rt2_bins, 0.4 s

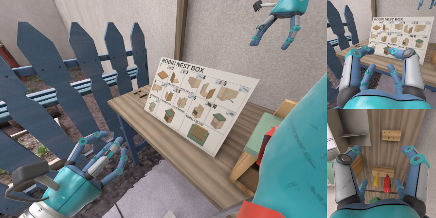R 223 -645 1191, 1 10 -100, -66 -75 -8, 108, tips 0 -61 124, 61 0 123, 0 61 123, -61 0 123. L 336 -71 1019, 43 -90 0, -63 -30 71, 46, tips 0 30 123, 30 0 123, 0 -29 123, -29 0 123. Base. Head -42 38. Camera 140 -58 1249, 59 -53 -62, -67 -74 0

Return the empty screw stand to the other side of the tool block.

1 128 128 128 128 128 128 36 128 128 128 128 128 128 128 128 128 128 128 128 128 128 128 128 128 128 162 128 128 128 128 128 128 128 128 128 128 128 128 128 128 128 128 128
